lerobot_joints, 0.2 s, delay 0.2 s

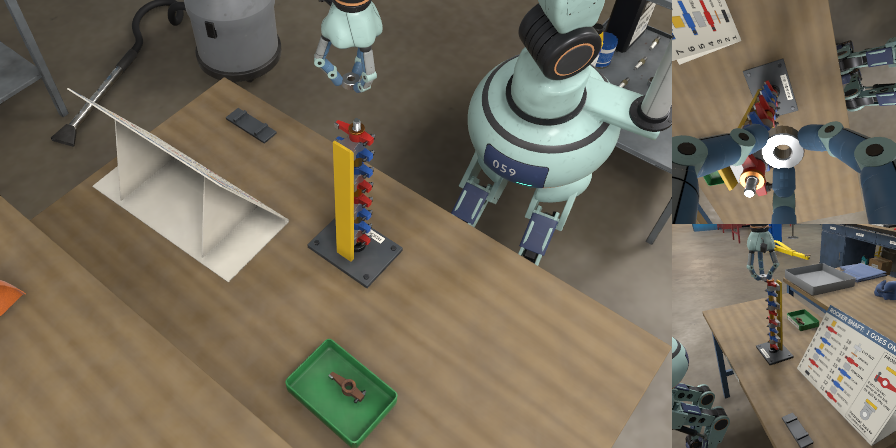R joints 39 0 96 7 76 -166, 325 -244 396, 1 -1 -100, -58 82 -1, 26, tips 0 -22 146, 18 10 146, -18 10 146. Torso joints 205. Base. Camera 1076 217 1171, -49 -33 -80, -53 85 -2
{"j1.pos": 39.2, "j2.pos": -0.2, "j3.pos": 96.0, "j4.pos": 6.8, "j5.pos": 75.7, "j6.pos": -165.7, "grip.pos": 18, "thumb_x.pos": 0.0, "thumb_y.pos": -21.6, "thumb_z.pos": 146.1, "index_x.pos": 17.6, "index_y.pos": 10.2, "index_z.pos": 146.0, "middle_x.pos": -18.1, "middle_y.pos": 10.5, "middle_z.pos": 145.9, "t1.pos": 205.0, "forward.pos": 0.0, "left.pos": 0.0, "turn_left.pos": 0.0}

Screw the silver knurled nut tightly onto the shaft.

{"j1.pos": 29.9, "j2.pos": 3.2, "j3.pos": 90.0, "j4.pos": 5.5, "j5.pos": 77.9, "j6.pos": -166.2, "grip.pos": 8, "thumb_x.pos": 0.0, "thumb_y.pos": -11.9, "thumb_z.pos": 142.0, "index_x.pos": 4.9, "index_y.pos": 3.3, "index_z.pos": 140.0, "middle_x.pos": -5.4, "middle_y.pos": 2.6, "middle_z.pos": 139.8, "t1.pos": 205.0, "forward.pos": -0.1, "left.pos": 0.1, "turn_left.pos": 0.0}
